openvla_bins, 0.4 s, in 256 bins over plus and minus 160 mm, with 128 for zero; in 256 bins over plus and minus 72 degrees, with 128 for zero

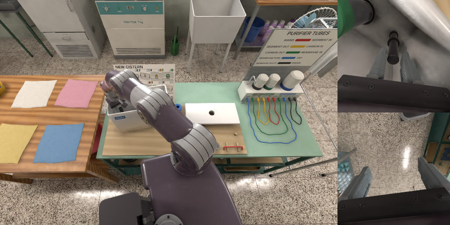R 418 516 331, 0 50 86, -24 -84 49, 94. L -299 -24 985, 0 50 87, -79 54 -31, 31. Base. Head 76 60. Camera 1032, 0 -50 -86

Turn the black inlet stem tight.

128 128 128 128 128 128 255 128 128 128 128 128 128 0 128 128 128 128 128
